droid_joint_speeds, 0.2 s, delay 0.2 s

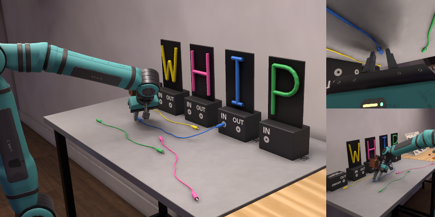R joints -1 -11 122 41 74 -104, 520 146 22, -2 63 -78, -100 -3 0, 29. Camera 108 -1462 579, 29 91 -30, 94 -32 -6

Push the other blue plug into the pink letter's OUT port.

[0.01, 0.01, 0.00, 0.00, 0.00, -0.01, 1.00]
